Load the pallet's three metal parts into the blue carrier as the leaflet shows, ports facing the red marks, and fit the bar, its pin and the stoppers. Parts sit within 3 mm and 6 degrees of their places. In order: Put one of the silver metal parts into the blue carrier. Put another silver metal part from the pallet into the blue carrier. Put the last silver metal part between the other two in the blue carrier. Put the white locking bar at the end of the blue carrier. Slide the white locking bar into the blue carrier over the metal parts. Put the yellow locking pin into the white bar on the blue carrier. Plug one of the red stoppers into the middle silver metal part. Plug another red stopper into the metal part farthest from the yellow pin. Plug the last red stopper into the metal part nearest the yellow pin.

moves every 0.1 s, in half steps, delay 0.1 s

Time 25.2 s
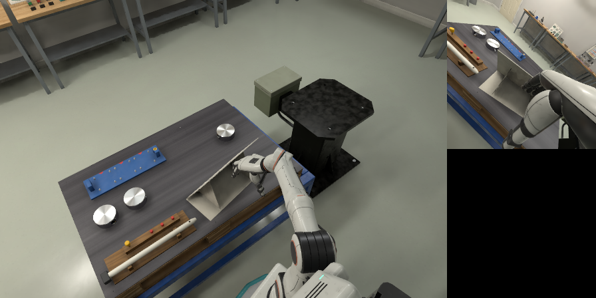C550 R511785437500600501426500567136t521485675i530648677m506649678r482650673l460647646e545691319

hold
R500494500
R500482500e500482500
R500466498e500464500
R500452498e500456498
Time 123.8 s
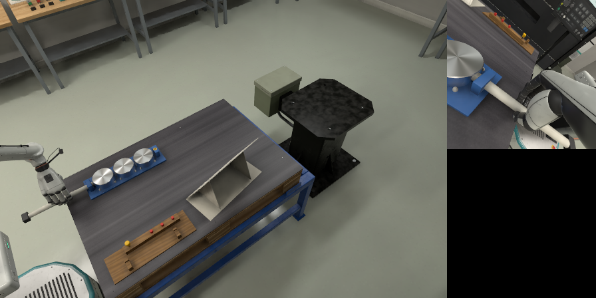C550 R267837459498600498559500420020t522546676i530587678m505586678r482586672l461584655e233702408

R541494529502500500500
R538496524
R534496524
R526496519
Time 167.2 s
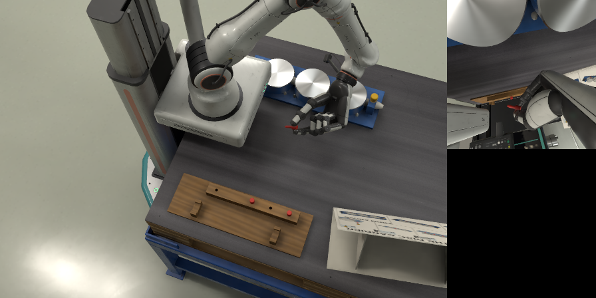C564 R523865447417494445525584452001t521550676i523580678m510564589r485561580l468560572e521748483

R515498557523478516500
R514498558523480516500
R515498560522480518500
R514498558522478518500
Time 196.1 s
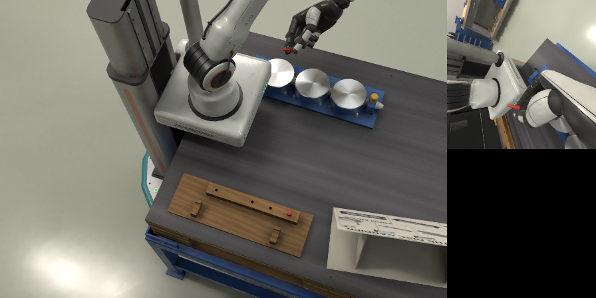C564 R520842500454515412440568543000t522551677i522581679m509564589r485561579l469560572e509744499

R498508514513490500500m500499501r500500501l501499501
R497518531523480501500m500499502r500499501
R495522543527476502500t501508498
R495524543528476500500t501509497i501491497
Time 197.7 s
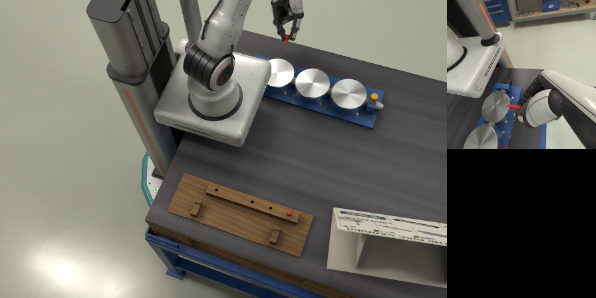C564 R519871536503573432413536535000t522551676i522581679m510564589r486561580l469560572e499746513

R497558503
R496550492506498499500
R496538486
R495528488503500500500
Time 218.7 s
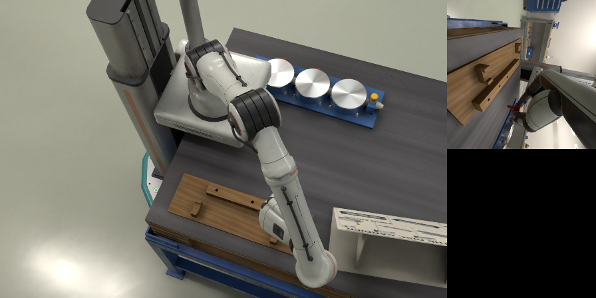C564 R510865387527551581405504529003t521546676i523576678m509564589r486561579l469560572e491762398

R473444574525482479500
R472448578528480479500
R476450579528480479500
R479452579526478478500
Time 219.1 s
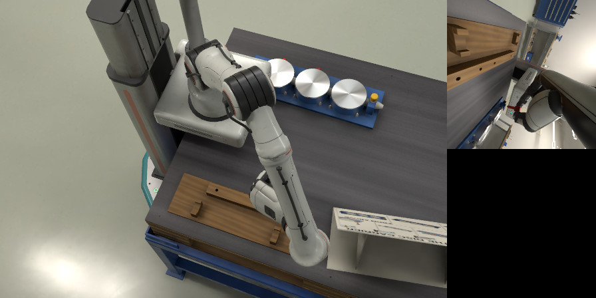C564 R504852402523533592403515519003t521546676i523577678m509564589r486561579l469560572e489751406

R480452580526478478500
R484456578527478481500
R491462576527478481500
R498470571527478481500
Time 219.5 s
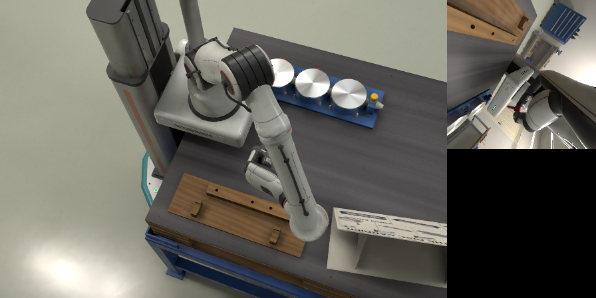C564 R500841419512512599404528508003t521546676i523576678m509564589r486561579l469560572e488743414

R503476568525478482500
R511482561527476483500
R515486557527476483500
R519492552525476482500
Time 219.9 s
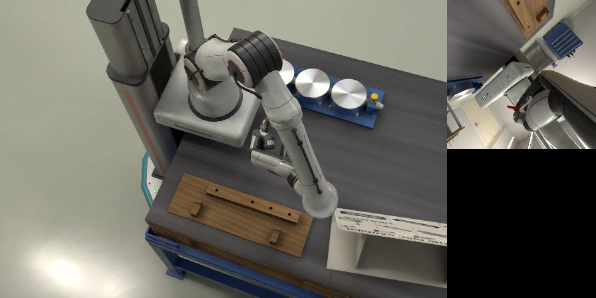C564 R501835435493490599409541497003t521546676i523576678m509564589r486561579l469560572e494741421

R520496548525478482500t503510497i502490496
R521500544524478484500t502509498i501491497
R522502539524478484500t502507498i501492497
R523504535524480484500t502506499i501494498
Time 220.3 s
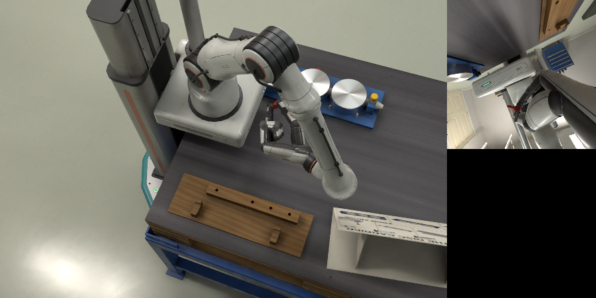C564 R504834443475476594415552491003t521546676i523577678m509564589r486561579l469560572e501743425

R523506532524480484500t502504499i501495498
R521508531524480484500t502506499i501493498
R518506528524482484500t501505499i500495498
R518506525524482484500t501506499i501493498
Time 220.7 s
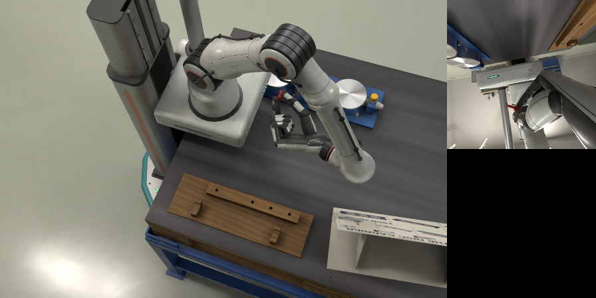C564 R508835450456462582424564489004t522545676i523577678m509564589r486561579l469560572e511747429

R518506525524482484500t501508498i501492497
R516508524526482485500t501509498i501491497
R515508523526480485500t501511497i502489496
R513508522526480485500t501512497i502488496
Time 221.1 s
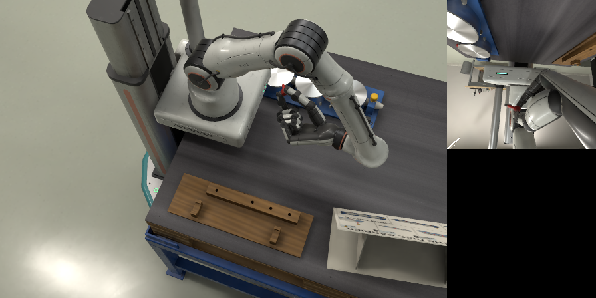C564 R512836455438452562435576493003t522546676i523577678m509564589r486561579l469560572e520752437

R513506522526482485500
R512506520527482486500t502513497i502487496
R512506520529482487500t502512497
R513506519527482489500
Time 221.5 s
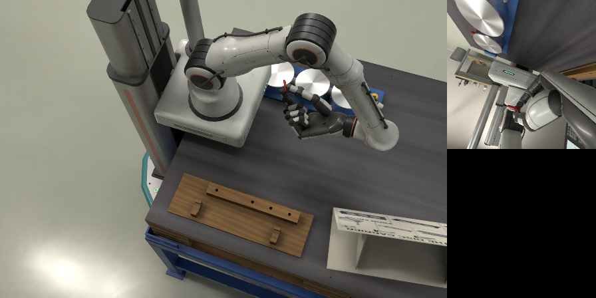C564 R514837458426449543443582500003t522547676i523577678m509564589r486561579l469560572e525755442

R512506517526482488500
R509506518526480488500t502510497i502488496
R509506518527480489500t502508498i502490497
R509504518529480490500t501507498i501491497
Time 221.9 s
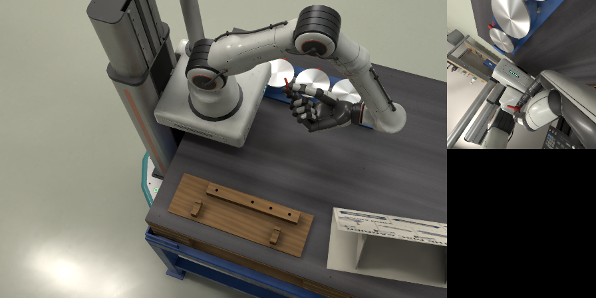C564 R516839460417448520449586509003t522546676i523577679m509564589r486561579l469560572e529757450

R510504516529480490500t501504499i501494498
R508504515528480492500t501506498i501493497
R508504515528480492500t501505499i501494498m500499501r500500501l501499501
R510502516528480492500m500499502
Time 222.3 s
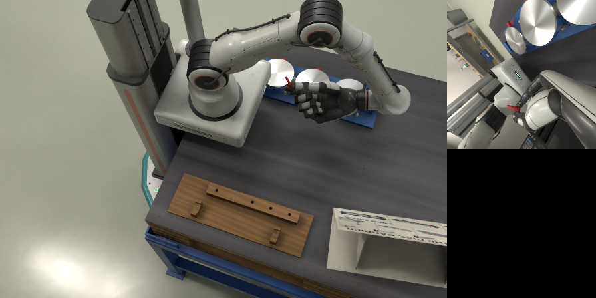C564 R519841463412452494452585520004t522545676i523577678m509564589r486561579l469560572e532759458

R510502516528478492500t501506499
R510502516526478493500t501505499i501494498
R510502516526478493500
R512502517528478495500r499500501
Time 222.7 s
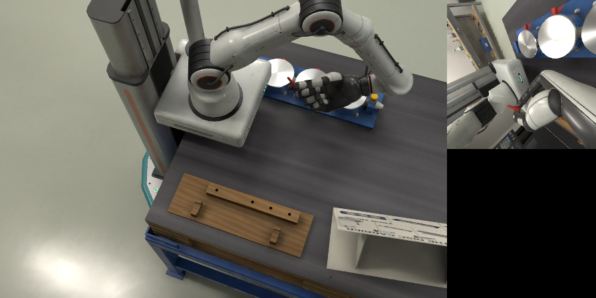C564 R522842465413461470452583530003t522545676i523577678m509563591r486561581l469559573e532759467

R512500517528478495500t501506499
R512500517526476493500t501505499r499500500
R515500520526476493500t501507498i501493498m500500499r500500499
R517500520526476493500t501505498i501494498
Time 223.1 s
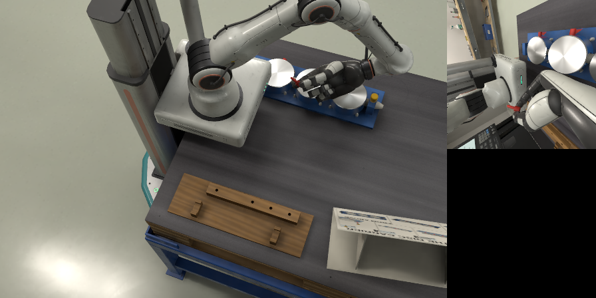C564 R525843468420473447449577538003t522545676i523577678m509563591r485561581l469559573e531758475

R517500520526476493500
R518500523525476495500t501506499i501493498
R521500525528476495500t501506499i501495498m500500501
R522500526526476493500
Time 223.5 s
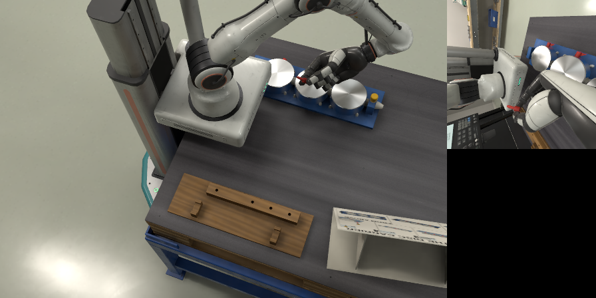C564 R530845472431489429444571543004t522545676i523577678m509563590r486561581l469559573e528756482

R524500528526476493500i501494498
R519502521519482495500
Rm500500499
hold
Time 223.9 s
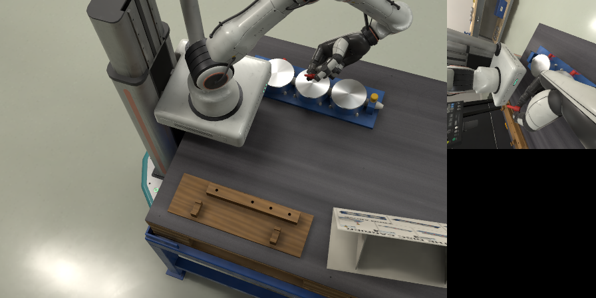C564 R536846477442504418440566546004t522546676i523577678m509564591r486561581l469559573e525754488

hold
Rm500500501
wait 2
R497498497
hold
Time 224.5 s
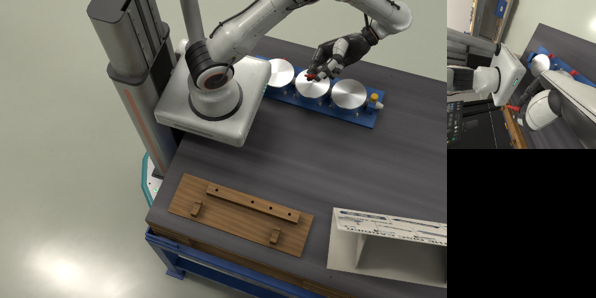C564 R536846477442504419440566546004t522546676i523577678m509564592r486561581l469559573e525754488

R497498497501500498500
hold
hold
R513502513513490497500
